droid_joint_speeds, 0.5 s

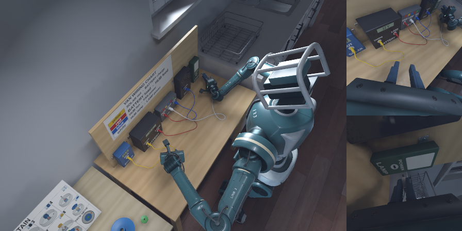R joints 66 34 -117 78 -17 -89 -141, 607 -332 85, 84 -54 0, 3 4 100, 9. L joints 77 98 -85 124 -71 45 -34, 394 324 219, 44 -50 -74, -75 -66 0, 28. Torso joints 451. Base. Camera 1 721 1314, 39 -43 -81, -81 -59 -7

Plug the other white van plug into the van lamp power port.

[0.00, -0.01, 0.00, -0.03, 0.00, 0.02, 0.01, 1.00, 0.00, 0.00, 0.00, 0.00, 0.00, 0.00, 0.00, 0.75, 0.000, 0.000, 0.000, 0.000]
